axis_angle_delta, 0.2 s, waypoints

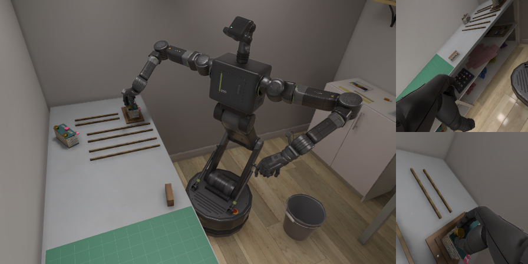R 301 -581 918, 1 0 -100, -8 -100 0, 17, tips 14 31 124, 24 63 125, 6 62 126, -10 43 56, -22 42 51. L 327 377 967, 0 0 -100, -64 77 0, 52, tips 15 -1 124, 15 -93 125, 6 -44 74, -9 -40 66, -21 -39 60. Base. Camera 1196 577 1811, -66 -45 -61, -60 80 6

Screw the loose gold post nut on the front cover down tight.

right position: 0.0 0.1 0.0; rotation: 0.00 0.04 -1.00 17.2; gripper: 0.2; thumb: 0.1 1.0 -0.3; index: -0.1 -0.6 -0.2; middle: -0.1 -0.6 -0.3; ring: 0.0 0.0 0.0; little: 0.1 0.0 0.0
left position: 0.0 0.0 0.0; gripper: 5.2; thumb: 0.0 0.0 0.0; middle: 0.0 0.0 0.0; ring: 0.0 0.0 0.0; little: 0.0 0.0 0.0
base: 0.0 0.0 0.0
